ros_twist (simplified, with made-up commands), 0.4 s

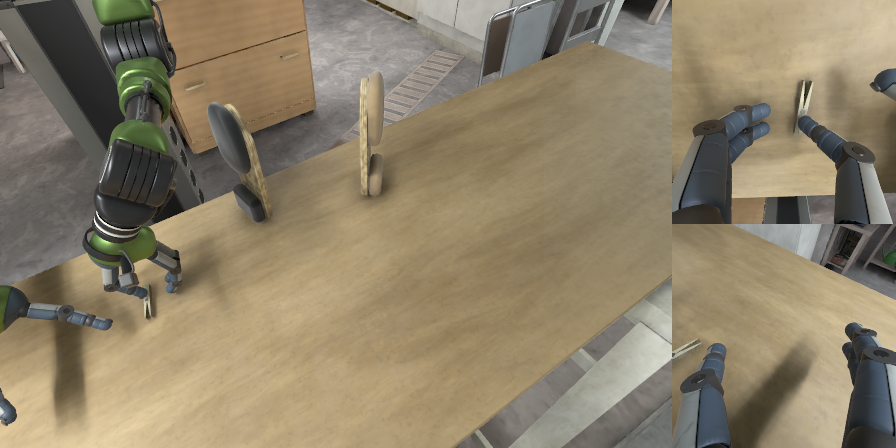R 728 76 920, 57 63 -52, 80 -55 21, 126, tips 0 -75 146, 12 74 147, -12 74 147. L 607 185 884, 0 0 -100, 14 -99 0, 30, tips 0 24 145, 12 -23 146, -12 -23 146. Camera 1030 435 1416, -66 11 -75, 24 97 -7

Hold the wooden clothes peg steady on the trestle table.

right_twist: {linear: {x: 0.000, y: 0.000, z: 0.000}, angular: {x: 0.00, y: 0.00, z: 0.00}}
right_gripper: {position: 0.126}
right_thumb: {thumb_x: 0.000, thumb_y: 0.000, thumb_z: 0.000}
right_index: {index_x: 0.000, index_y: 0.000, index_z: 0.000}
right_middle: {middle_x: 0.000, middle_y: 0.000, middle_z: 0.000}
left_twist: {linear: {x: 0.002, y: -0.021, z: -0.003}, angular: {x: 0.00, y: 0.00, z: 0.00}}
left_gripper: {position: 0.030}
left_thumb: {thumb_x: 0.000, thumb_y: 0.000, thumb_z: 0.000}
left_index: {index_x: 0.000, index_y: 0.000, index_z: 0.000}
left_middle: {middle_x: 0.000, middle_y: 0.000, middle_z: 0.000}
